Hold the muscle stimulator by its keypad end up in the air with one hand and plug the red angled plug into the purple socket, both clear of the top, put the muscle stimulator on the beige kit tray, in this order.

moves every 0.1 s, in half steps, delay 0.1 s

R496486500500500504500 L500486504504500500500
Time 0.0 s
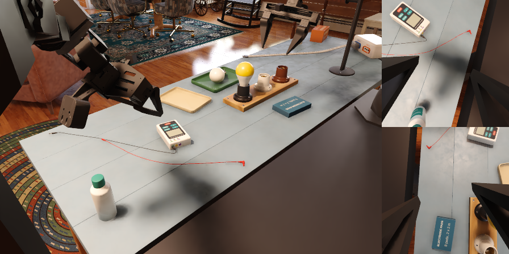C533 R553565439462587468424490564066 L476573376543583535570493429066

L500494513509496495500
L502506524511488487500
L506520545519476476500
L510530565526464468500
L509534586532452467500
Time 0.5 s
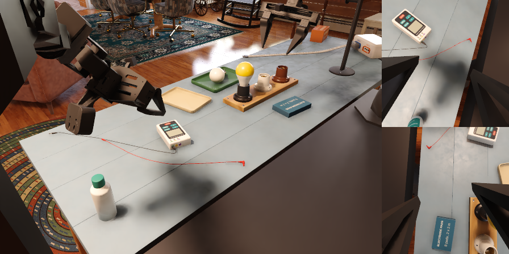C533 R553565439461587468424490564066 L477574379546579540572493431066

L505534599534442470500
L501534608529436478500
L498530615524432485500
L497534613516430492500
L496540607505430497500
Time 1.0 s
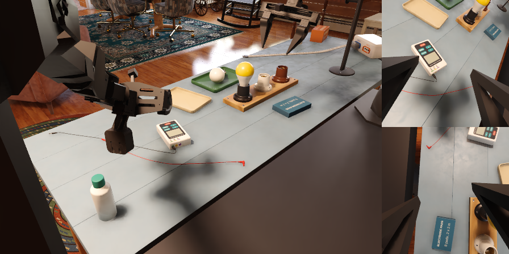C533 R553565439461587468424490564066 L477583400534559573593490464066

L496536590498438501500
L499526571496452500500
L501512556497464499500
L500508547496470500500
L503506544495474498500
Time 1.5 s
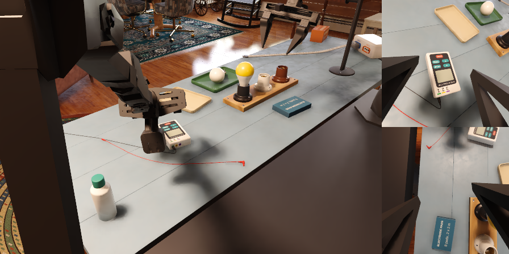C533 R553565439461587468424490564066 L477593414506561579600490500066

L507510551489470497500
L509522568481458490500
L507530578475450484500
L505530577475452479500
L501520565477462478500
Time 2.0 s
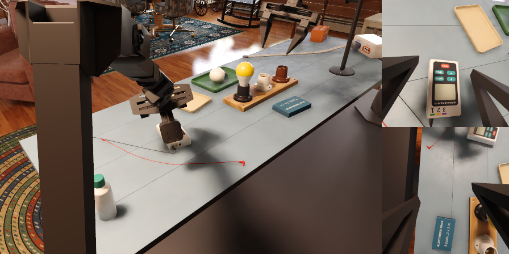C533 R553565439461587468424490564066 L476600424488571569596490526066

L499506553485472481500
L498494539492482486500
hold
L494480519
hold
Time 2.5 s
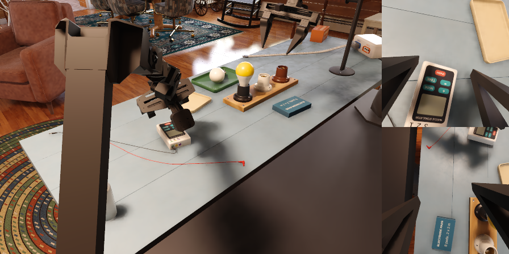C533 R553565439461587468424490564066 L477606431486580558589485542066

hold
L503490505504502500500
L509502500503502501500
L513514495
L516522492501504502500
L517518493
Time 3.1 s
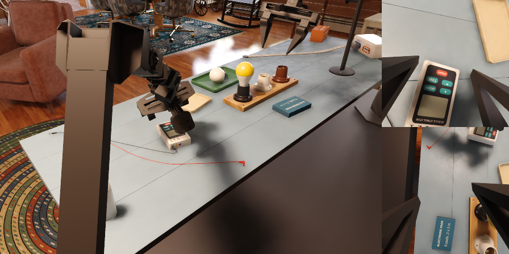C533 R553565439461587468424490564066 L477608431485580558589486543066

L514512497
L509504500
L507498501
L506494503
hold
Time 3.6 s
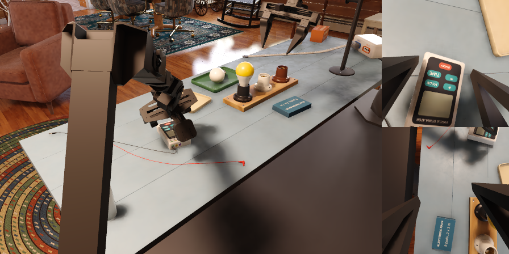C533 R553565439461587468424490564066 L478612429486580558590487541066

hold
hold
L506494503504502498500
L507500501
L507506501
L506506503
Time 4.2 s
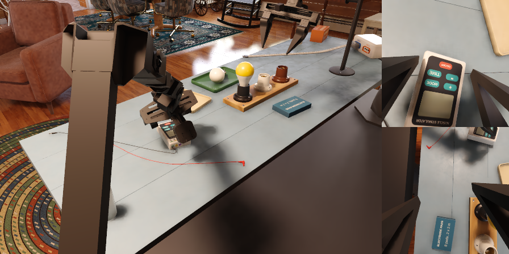C533 R553565439461587468424490564066 L478613429486580558590486541066

L510496510504502500500
L514486518507502501500
L518480520506502503500
L520476521504502507500
L517482518499502512500
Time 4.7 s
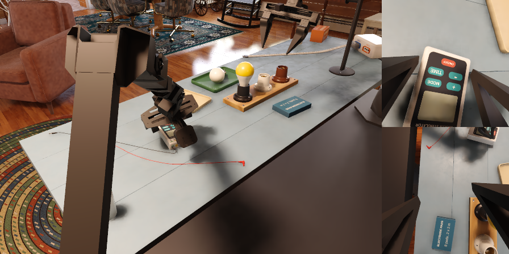C533 R553565439461587468424490564066 L479616429486580558590487541066

L514488518498500517500
L512496514498500517500
L509500513498500517500
L509502509499502512500
L507504505499502507500
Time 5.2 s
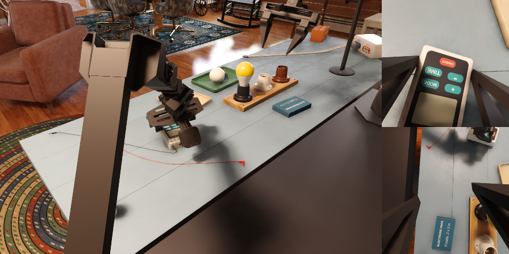C533 R553565439461587468424490564066 L480619430477581554591498541066

L506496506
hold
hold
hold
L506482511506500499460
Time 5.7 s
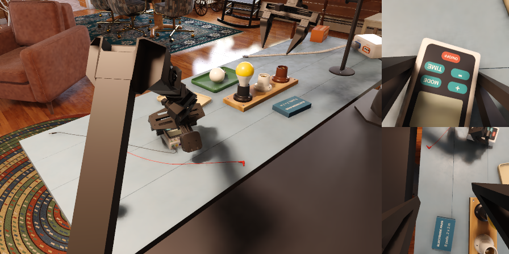C533 R553565439461587468424490564066 L480622429475582552591502540066

L506482511506500499460
L506482511506500499490
L506482508504502500490
L507476510504502500490
L509450513508502498500
L509420518511504499500
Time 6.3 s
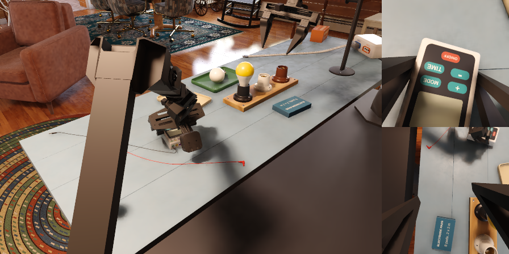C533 R553565439461587468424490564066 L480622429475582552591502541065

L504408516516510500500
L497398515525520505500
L495394512536534508500
L494394510542548511500
L495396512543558509500
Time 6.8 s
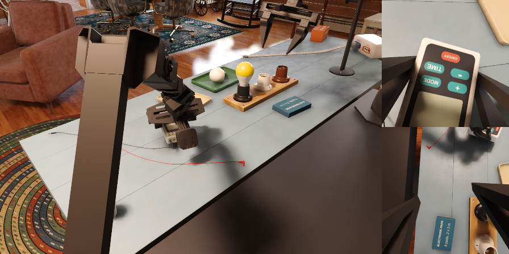C533 R553565439461587468424490564066 L480614429479576561596503529065

L501400511540564506500
L502418508531554504500
L503432505523540501500
L504442507518528500500
L506446508513522500500
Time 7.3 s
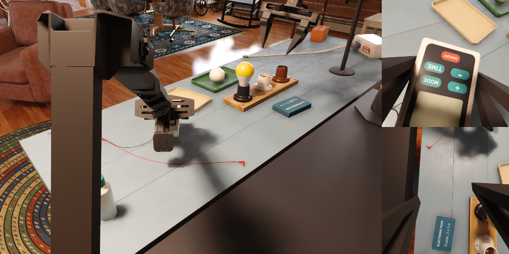C533 R553565439461587468424490564066 L480606430500564577600504497065

L506450506511520499500
L503450505510518497500
L499448507510518497500
L498446510511518499500
L499452512510528502500
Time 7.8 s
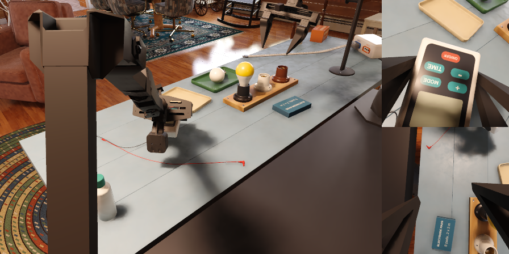C533 R553565439461587468424490564066 L481606429513562577598502482065

L504462516508544502500
L504474520504560503500
L500494518496568505500
L495512512488572511500
L494518510482570517500
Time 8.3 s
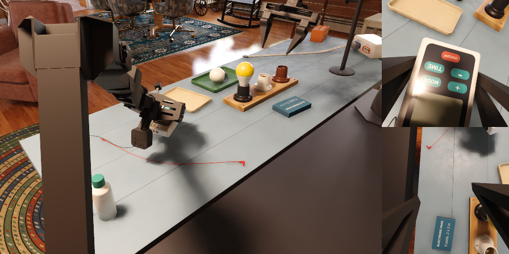C533 R553565439461587468424490564066 L483606430534563570589502454065

L498520510480566522500
L504516512482556526500
L508512511487546523500
L508508514492532520500
L509508513498520513500
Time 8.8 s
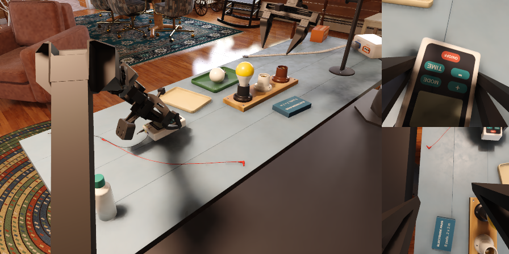C533 R553565439461587468424490564066 L483615430549579538560501420065

L509510509499512507500
L508510507
L505506509
L504500512
L505498513
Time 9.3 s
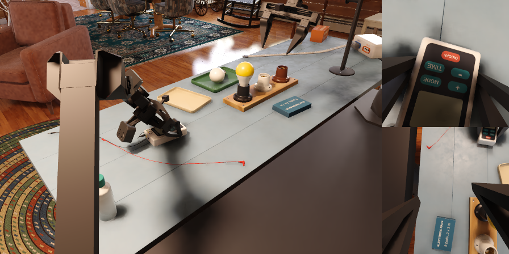C533 R553565439461587468424490564066 L483621429548582531554501416065

L504502512
hold
hold
hold
hold
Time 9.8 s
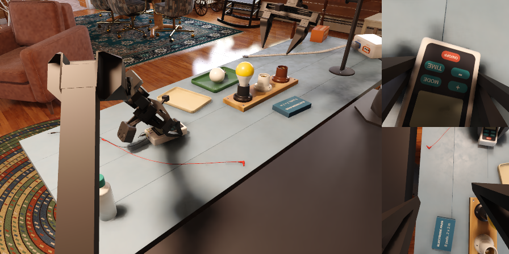C533 R553565439461587468424490564066 L484621430548581533554502416065

hold
hold
hold
hold
hold
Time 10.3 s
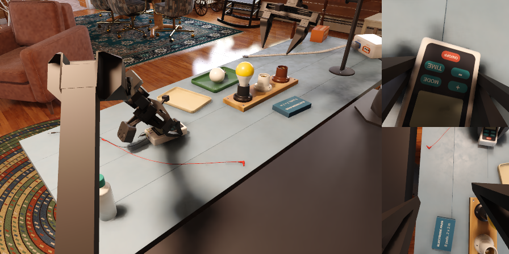C533 R553565439461587468424490564066 L484621430548581533554502416065

hold
hold
hold
hold
hold
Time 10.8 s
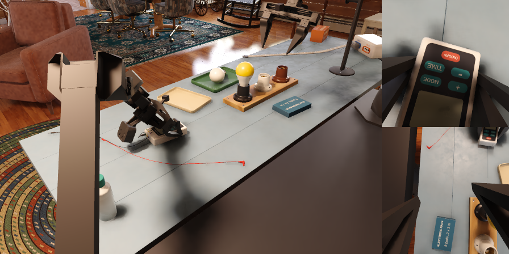C533 R553565439461587468424490564066 L484621430548581533554502416065

hold
hold
hold
hold
hold
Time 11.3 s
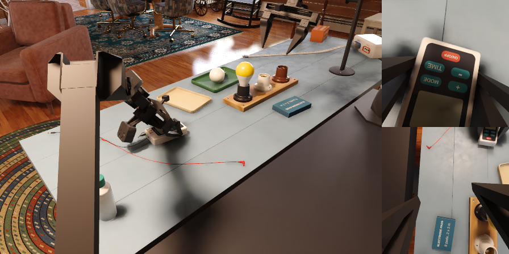C533 R553565439461587468424490564066 L484621430548581533554502416065

hold
hold
hold
hold
hold
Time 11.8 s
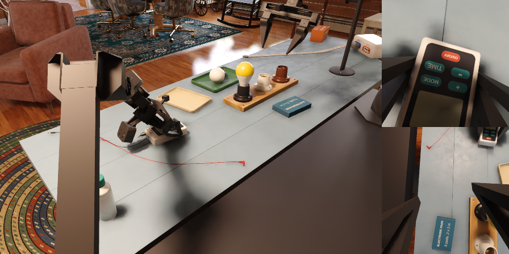C533 R553565439461587468424490564066 L484621430548581533554502416065

hold
hold
hold
hold
hold
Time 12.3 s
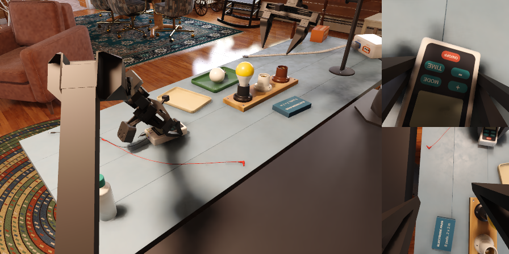C533 R553565439461587468424490564066 L484621430548581533554502416065

hold
hold
hold
hold
hold
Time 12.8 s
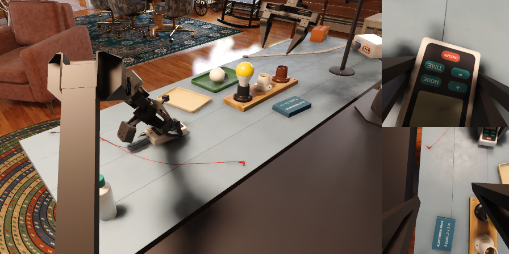C533 R553565439461587468424490564066 L484621430548581533554502416065

hold
hold
hold
hold
hold
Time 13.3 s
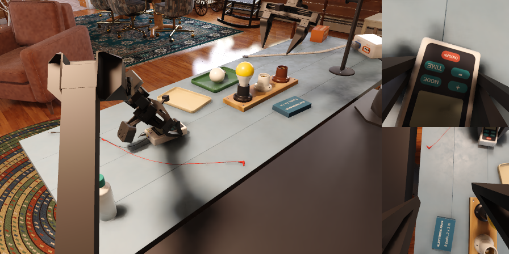C533 R553565439461587468424490564066 L484621430548581533554502416065

hold
hold
hold
hold
hold
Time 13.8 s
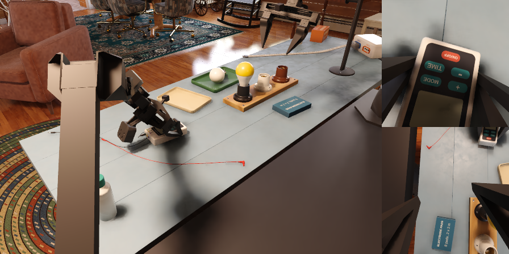C533 R553565439461587468424490564066 L484621430548581533554502416065

hold
hold
hold
hold
L505496502502502499510
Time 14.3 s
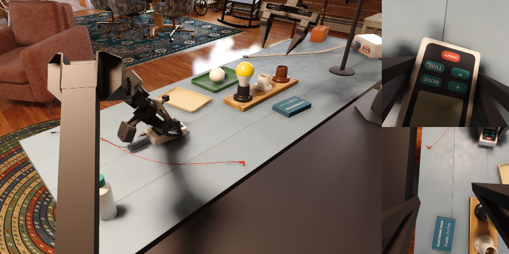C533 R553565439461587468424490564066 L484621430548581533554502416065

L507490501
hold
L507482501
L498458501504500498500
L489430501506500499500
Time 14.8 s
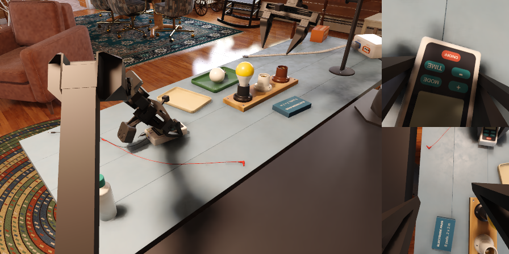C533 R553565439461587468424490564066 L484622430548581533554502416066

L483408498
R493488499 L482384496508502498500
R469494494497502504500 L500362484508512498500
R441502486493502504500 L528354463505526497500
R402512477488504502500 L569374443502540495500
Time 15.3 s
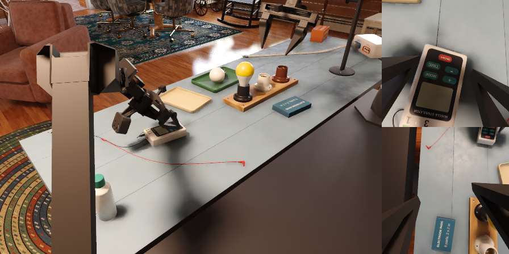C533 R552566439462587468424490564066 L482613427550581530552500414066

R373518470485506501500 L604406427499552494474
R355524471483508502500 L629454418495560491500
R347524473482510505500 L640490414492562489500
R344526479482514509500 L636506412491560487500
R341530483482516509500 L627516412490558485500
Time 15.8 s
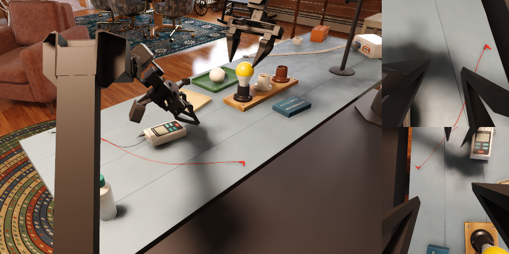C533 R527574435461584461428499569066 L502603412561579505517493402040

R343536486482518512500 L612520420491550487500
R348540486482518512500 L593516432493542488500
R356548488481520510500 L569506450495530491500
R364552491481520510500 L547500466498520492500
R379558490481520508500 L526496481499512494500
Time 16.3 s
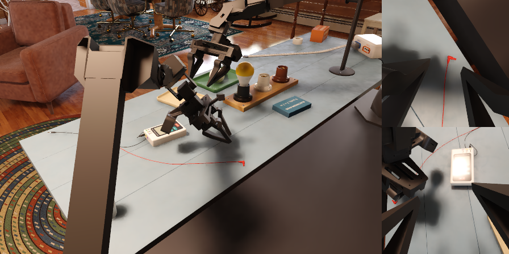C533 R501585433454578457436505577066 L520608398564575482487487402040

R398558487483518507500 L514492492
R422548485485514506500
R442534485488510504500
R462510488
hold
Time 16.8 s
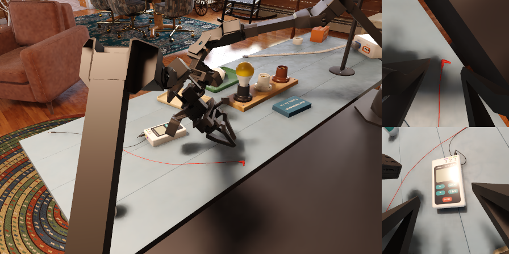C533 R484602432449573454446515583066 L523609395564573477482485403040

hold
hold
R489470492498506508500 L510496502504500498490
R492472489498510508500 L514508501504498498500
R493482483496514509500 L518522500
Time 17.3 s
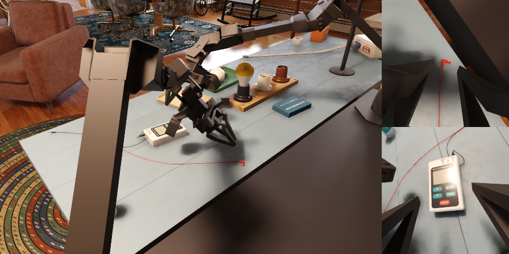C533 R482604432448572454448515584066 L523609396564573478483486403030

R493482479496516509500 L520528496504496498500
R490474478497516511500 L520526496
R490472481497514511500 L519522497504496498500
R489464483497512511500 L515512499
R489458488 L512504501
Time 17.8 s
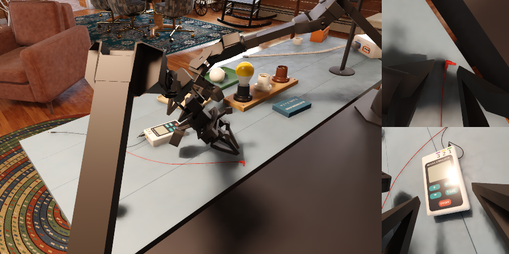C533 R483611430445572458455517588066 L525616395565574480485486402030

hold
hold
R488444495
L507490501
R488448495 L507490501504500498490
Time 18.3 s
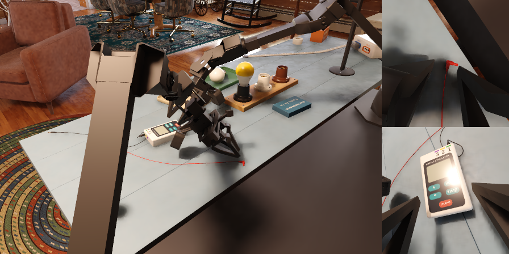C533 R483612429443571459458518589066 L526618395565574480486486402030

R490464494499500507500 L509482500507502496500
R492480493498500505500 L509476500510504497482
R494490492 L511484499507504496500
R494492492500498504500 L510494497505502497500
R496482488501498506500 L510496497504502498500
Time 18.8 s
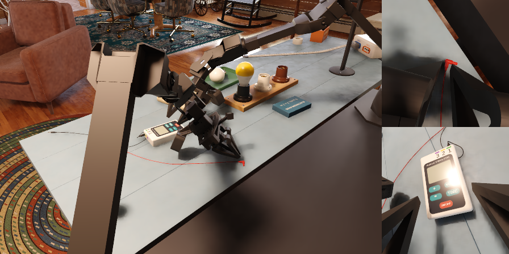C533 R482612429442571459458518589066 L526619394565574480485487402012

R495464487502498508500 L510498497
R496458484504500512500 L511496499
R495456482508500514500 L511496499
R492454486512500518500 L509496500
R491460487518498520500
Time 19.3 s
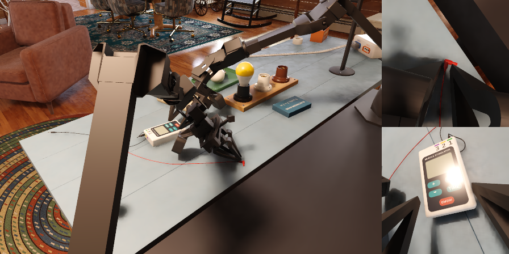C533 R483615428442571461458515590066 L527620393565574480485487402012

R492482486518498517500
R494500485516498514500
R493498488513500511500
R494492492
hold
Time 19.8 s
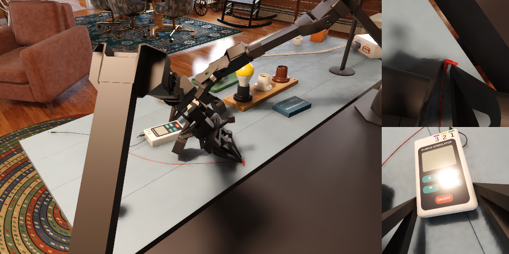C533 R483619427438571468457503590066 L527621393565574480484487402012

R494484494
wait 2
R493484495 L512478505505500497500
R494488497500500504500 L514470506
R492488498 L515480503
L513492500504500498500
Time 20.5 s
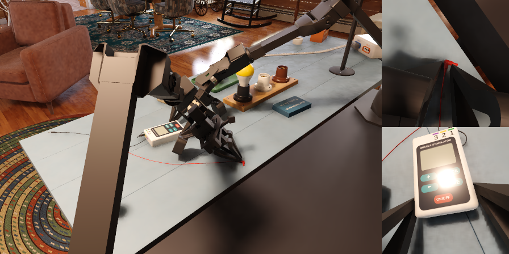C533 R483620427437571469458502591066 L527621393565574480485487402012

L509498500502500499500
L507498501
L505500502
L505498502
R492482498500500504460 L505498502502502499488
R492482498500500504460
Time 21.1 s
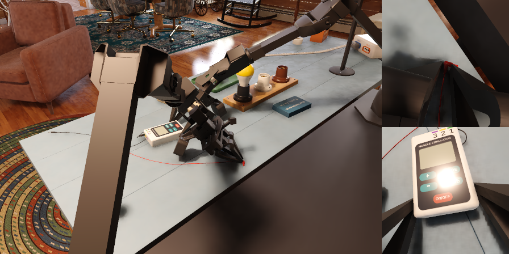C533 R483620427437571469458502591066 L528622393565574481485487402012

R492482498500500504460 L505498502
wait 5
R487446498499500507500 L507466510506502499500
R480416497501500511500 L502434512508498498500
R480410497 L475412504506488503500
R478410496 L440392493503472510500
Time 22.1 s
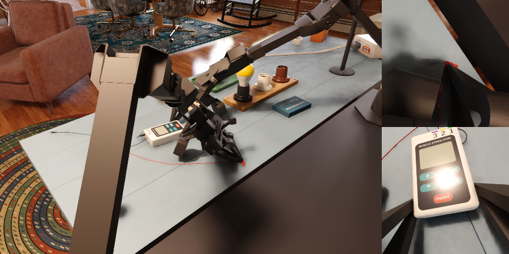C533 R484620427438572469458503591065 L528621392565574480485486402004

R480414492502500517500 L404384481498456517500
R485416485501504520500 L379386481496444522500
R497408472505512527500 L374392492500438525500
R507400458511518533500 L379402508502438526500
R511396449525524539500 L387408535508438523500
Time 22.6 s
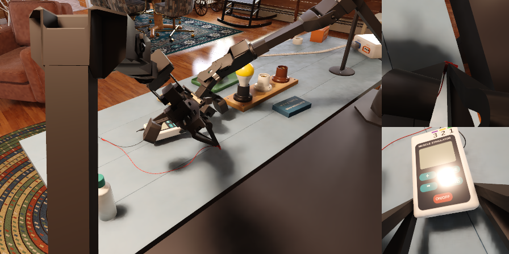C533 R484615426433569473462499592065 L509604389558582496520481404004

R509400445534526543500 L393412559513438520500
R508422455533532537500 L402418571517442516500
R505444468523536526500 L411420572519448515500
R502460483517544518500 L416418572520452512500
R496452484516552517500 L405412573522448511500
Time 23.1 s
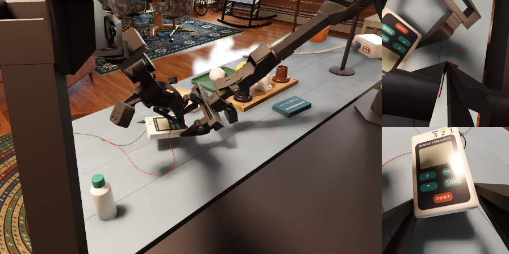C533 R487609417419559500481474594065 L489594398543588518558488420004

R496446475521556518500 L388404575524442510500
R498442458526554515500 L382402567525442509500
R506442443527554508500 L391406556524448507500
R518438436522552502500 L414416539522460507500
R526434434515550499500 L441426525518472504500
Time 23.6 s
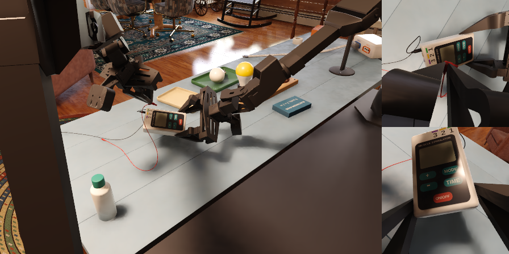C533 R489604412423550539517457589065 L469585409527589538584498446004

R531432438508542498500 L463438515515484503500
R532434445503536496500
R527440456499526498500
R519446467497518499500
R509456479
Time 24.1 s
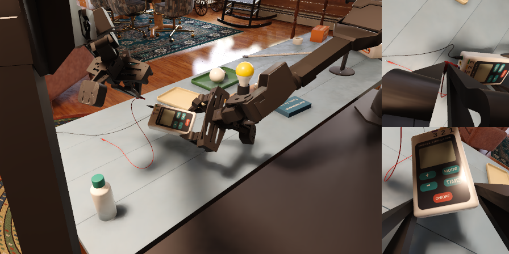C533 R496597402439551561536450579065 L464582410522588542588500453004

hold
R495468491
R494468492498500505500
L496454509
R491468491
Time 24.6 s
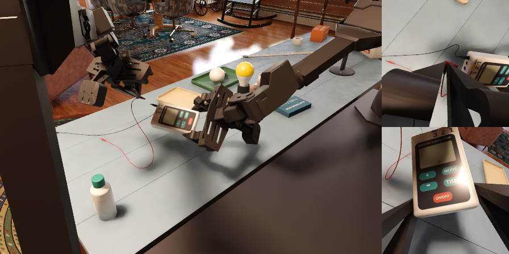C533 R497596401442552562538450578065 L464582410522588542588500453004

hold
hold
hold
hold
L496454509
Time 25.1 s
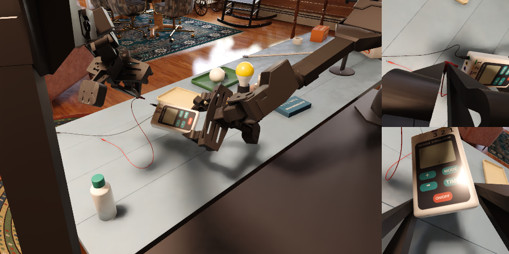C533 R497596401442552562538450578065 L464582410522588542588500453004

hold
L499460507
L509474500509496500500
L518490495508492498500
L526506489506490499500
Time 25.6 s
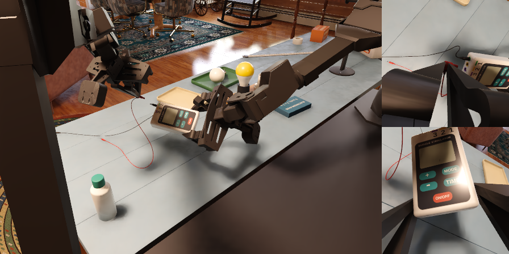C533 R497596401442552562538450578065 L464582410522588543589500454004

L527510488506490499500
L524504490508492498500
L517496493509494500500
L512486498
L512478501
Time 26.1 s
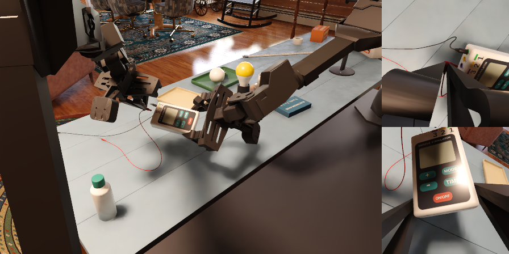C533 R497596401442552562538450578065 L467589408520588544591499459004

L510472502509498500500
hold
L504468503
hold
L504470507
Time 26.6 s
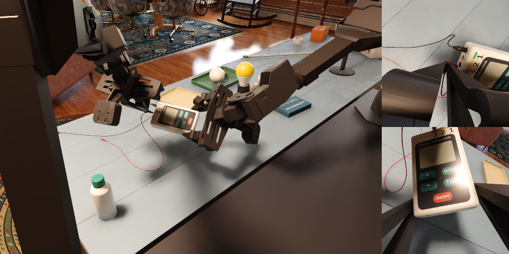C533 R497596401442552562538450578065 L468591407520587544592499460004

L507476512506500499500
L508480516
L511476512
L513476507
L512486505504500500500
